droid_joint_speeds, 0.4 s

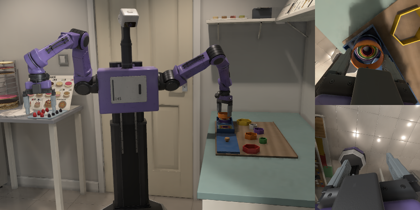R joints 152 -3 -26 85 40 -85 -3, 521 -389 1064, 0 0 -100, 0 -100 0, 94. L joints 144 48 -105 110 81 -63 -20, -74 627 856, 0 0 -100, 89 46 0, 79. Torso joints 692. Camera 1881 -90 1344, -97 14 -20, 14 99 -2

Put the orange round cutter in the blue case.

[0.00, 0.00, 0.00, 0.00, 0.00, 0.00, 0.00, 0.00, 0.01, 0.06, 0.05, -0.02, 0.02, 0.08, -0.05, 0.26, 0.000]
